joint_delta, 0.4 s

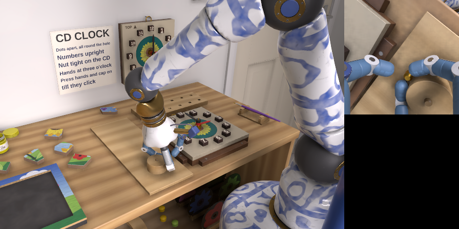R joints -75 21 -39 117 -5 57 -55, 360 175 14, 3 -33 -94, -8 94 -34, 22, tips 0 -19 132, 16 9 132, -17 9 132. Torso joints 379. Base. Camera -166 559 489, 71 -53 -46, -58 -81 3

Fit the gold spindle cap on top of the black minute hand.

R502502502502501495500500t500500500i500500500m500500500 B500500500
